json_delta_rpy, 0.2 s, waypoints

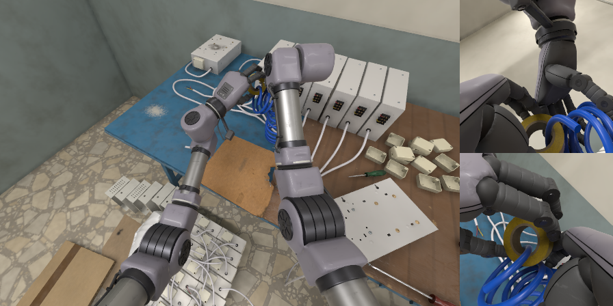R 758 -69 231, 9 5 -99, 96 28 10, 70, tips 15 3 124, 24 89 125, 5 88 125, -14 81 122, -35 80 109. L 765 -18 267, 76 -55 -35, -19 33 -93, 55, tips 15 -12 124, 24 -82 126, 5 -82 125, -12 -43 56, -28 -40 50. Base. Head 6 54. Camera 232 7 647, 58 6 -81, 10 -99 0

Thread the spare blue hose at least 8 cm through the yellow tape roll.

{"right": {"position": {"x": 13.6, "y": 4.3, "z": -9.1}, "rotation": {"roll": 1.1, "pitch": -4.8, "yaw": -2.2}, "grip": 0.57, "thumb": {"thumb_x": -0.2, "thumb_y": 6.3, "thumb_z": 0.2}, "index": {"index_x": 0.0, "index_y": -4.7, "index_z": 0.3}, "middle": {"middle_x": 0.0, "middle_y": -3.0, "middle_z": -0.2}, "ring": {"ring_x": -0.1, "ring_y": -0.8, "ring_z": -0.1}, "little": {"little_x": -0.4, "little_y": 0.2, "little_z": 0.0}}, "left": {"position": {"x": 22.5, "y": 8.1, "z": -14.9}, "rotation": {"roll": -1.7, "pitch": 8.9, "yaw": 3.9}, "grip": 0.42, "thumb": {"thumb_x": 0.5, "thumb_y": -15.5, "thumb_z": -1.7}, "index": {"index_x": -0.9, "index_y": 7.4, "index_z": -0.9}, "middle": {"middle_x": 0.0, "middle_y": 8.5, "middle_z": -1.4}, "ring": {"ring_x": 0.1, "ring_y": -0.1, "ring_z": 0.0}, "little": {"little_x": 0.2, "little_y": -0.1, "little_z": -0.1}}, "base": {"forward": 0.0, "left": 0.1, "turn_left": 0.0}}
